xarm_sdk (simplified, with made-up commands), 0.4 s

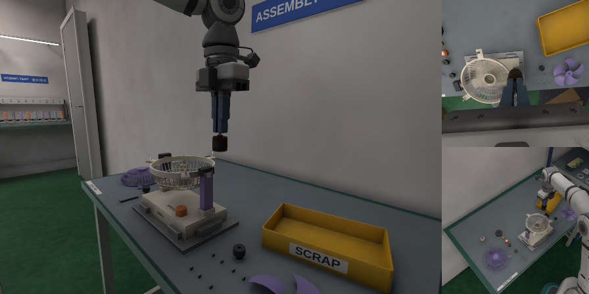R 481 -348 229, -1 1 -100, -26 -97 0, 5. Base. Camera 98 -593 275, 83 53 -19, 54 -84 1
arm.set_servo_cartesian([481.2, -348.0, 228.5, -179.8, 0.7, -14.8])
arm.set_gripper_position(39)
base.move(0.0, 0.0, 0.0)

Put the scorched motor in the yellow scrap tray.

arm.set_servo_cartesian([497.9, -472.5, 205.7, -180.1, 0.5, -14.9])
arm.set_gripper_position(0)
